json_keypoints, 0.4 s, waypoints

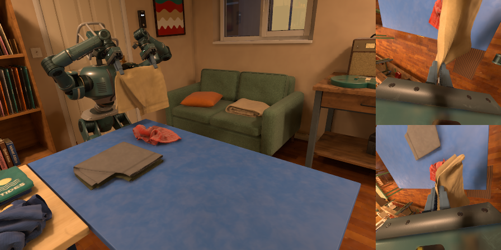R 496 -109 1119, 50 0 -87, -87 0 -50, 7. L 496 112 1118, 51 0 -86, -86 1 -51, 7. Base. Camera 1635 -736 1311, -67 64 -37, 70 71 -6
{"right": {"points": [436.1, -109.6, 1222.9, 508.0, -109.1, 1125.9, 484.4, -109.2, 1112.2]}, "left": {"points": [435.3, 111.6, 1221.5, 484.1, 112.0, 1111.0, 507.8, 111.7, 1124.9]}, "base": [0.0, 0.0, 0.000]}

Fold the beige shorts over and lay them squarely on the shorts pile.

{"right": {"points": [436.2, -110.1, 1223.3, 508.1, -109.8, 1126.3, 484.6, -109.8, 1112.7]}, "left": {"points": [435.2, 111.5, 1221.9, 485.6, 112.0, 1112.4, 506.2, 111.9, 1124.5]}, "base": [8.3, -60.2, 0.014]}
